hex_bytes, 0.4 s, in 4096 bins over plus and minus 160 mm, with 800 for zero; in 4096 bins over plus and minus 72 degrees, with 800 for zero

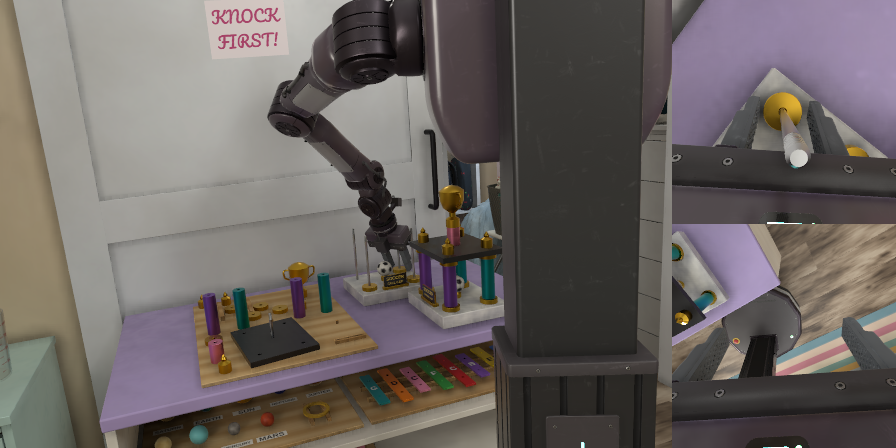R 495 124 1095, 0 100 0, 99 0 -12, 110. L 131 409 1351, 27 91 32, 77 0 -64, 46. Base. Camera 459, -2 21 98, 100 9 0

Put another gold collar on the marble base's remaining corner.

80080080080080080000099A7F544B7FE80280695E800800800
